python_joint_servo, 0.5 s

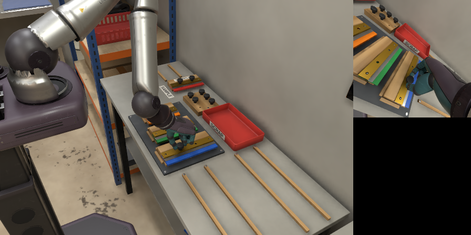R joints -11 66 -40 129 142 61 -141, 405 -116 905, 0 0 -100, 100 0 0, 10, tips 15 29 125, 16 63 125, 7 45 69, -10 42 62, -21 41 56. Torso joints 837. Base. Camera 76 -731 1552, 36 71 -61, 89 -46 0
arm.servo_j([-0.190, 1.158, -0.691, 2.257, 2.486, 1.056, -2.460])
arm.gripper.move(0.010)
arm.move_thumb(0.015, 0.029, 0.125)
arm.move_index(0.016, 0.063, 0.125)
arm.move_middle(0.007, 0.045, 0.069)
arm.move_ring(-0.010, 0.042, 0.062)
arm.move_little(-0.021, 0.041, 0.056)
torso.move(0.837)
base.move(0.000, 0.000, 0.000)

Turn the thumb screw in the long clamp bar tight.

arm.servo_j([-0.191, 1.157, -0.691, 2.257, 2.486, 1.055, -2.459])
arm.gripper.move(0.016)
arm.move_thumb(0.005, 0.026, 0.125)
arm.move_index(0.024, 0.067, 0.125)
arm.move_middle(0.007, 0.045, 0.068)
